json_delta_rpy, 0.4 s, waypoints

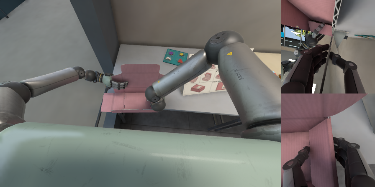R 450 -88 41, 54 -10 -84, 4 -99 14, 56, tips 0 -60 145, 23 15 147, 0 14 147, -23 13 146. L 503 133 130, -5 -98 -18, 99 -2 -14, 0, tips 0 8 143, 23 -4 144, 0 -6 147, -23 -8 147. Base. Head 4 62. Camera 116 5 726, 47 3 -88, 7 -100 0

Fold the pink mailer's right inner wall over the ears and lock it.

{"right": {"position": {"x": 1.7, "y": 4.1, "z": -6.0}, "rotation": {"roll": -0.3, "pitch": 0.1, "yaw": -0.4}, "grip": 0.16, "thumb": {"thumb_x": 0.0, "thumb_y": 31.6, "thumb_z": -1.9}, "index": {"index_x": 0.0, "index_y": -11.8, "index_z": -4.9}, "middle": {"middle_x": 0.0, "middle_y": -11.6, "middle_z": -4.8}, "ring": {"ring_x": 0.0, "ring_y": -10.0, "ring_z": -4.5}}, "left": {"position": {"x": -4.2, "y": 4.3, "z": -15.7}, "rotation": {"roll": 1.4, "pitch": 1.1, "yaw": 0.4}, "thumb": {"thumb_x": 0.0, "thumb_y": -23.6, "thumb_z": -14.1}, "index": {"index_x": 0.0, "index_y": 9.7, "index_z": -4.6}, "middle": {"middle_x": 0.0, "middle_y": 14.5, "middle_z": -6.8}, "ring": {"ring_x": 0.0, "ring_y": 16.9, "ring_z": -7.8}}, "base": {"forward": 0.2, "left": -0.5, "turn_left": 0.0}, "head": {"pan": 0.1, "tilt": -0.1}}
